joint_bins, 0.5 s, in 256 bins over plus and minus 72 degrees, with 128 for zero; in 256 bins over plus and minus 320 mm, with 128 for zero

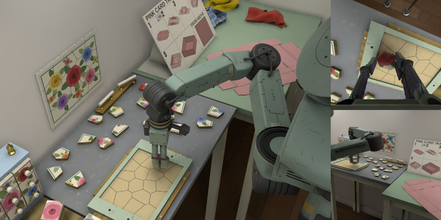R joints 69 105 -75 130 -69 92 -136, 569 -2 65, -1 -1 -100, -34 94 0, 47. Torso joints 568. Base. Camera 176 680 976, 36 -65 -67, -88 -48 -1

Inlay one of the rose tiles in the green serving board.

98 126 122 115 122 129 100 88 128 128 128 128
